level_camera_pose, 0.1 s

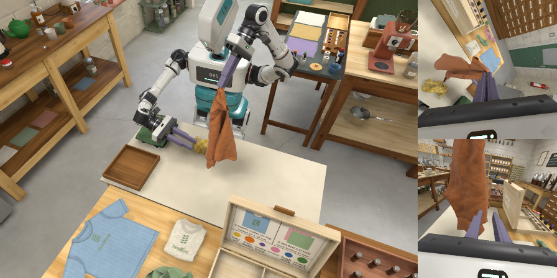R -75 900 729, 88 24 -41, -42 0 -91, 30. L 46 599 763, -45 74 -50, -53 -67 -52, 3. Base. Camera 2018, 0 76 64, 100 0 0
R481725432588524459458500409030 L512650441455574450447433448003 B500500500

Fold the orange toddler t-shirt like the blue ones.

L512650441452574453443433453004
